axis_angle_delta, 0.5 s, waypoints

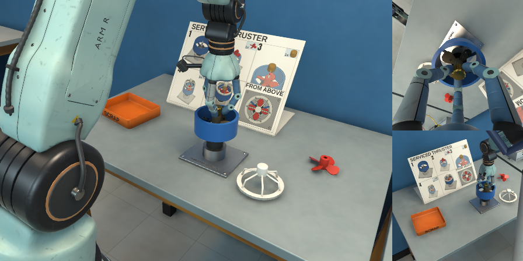R 411 163 150, 1 0 -100, 91 41 0, 19, tips 0 -16 146, 19 8 146, -13 9 146. Base. Camera -88 -391 521, 53 68 -51, 80 -60 2

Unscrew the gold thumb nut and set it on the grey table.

position: 0.0 0.4 0.0; rotation: 0.00 0.00 1.00 57.6; gripper: 0.4; thumb: 0.0 0.7 -0.3; index: -1.5 -0.9 -0.8; middle: 1.1 -0.1 -0.4
base: 0.0 0.0 0.0
